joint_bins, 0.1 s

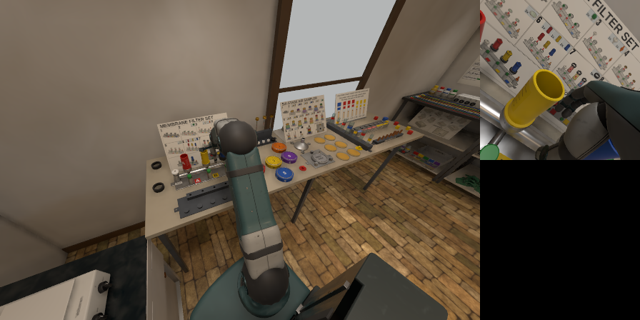R joints 20 35 90 17 0, 675 -212 105, 0 0 -100, 94 -35 0, 61, tips 17 9 124, 24 85 125, 6 86 125. Torso joints 549. Base. Head -38 41. Camera 6 122 709, 60 -47 -65, -62 -79 0

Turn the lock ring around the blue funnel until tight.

130 128 128 131 129 166 128 128 128 128 128 128 128 128 128 128 128 128 128 128 128
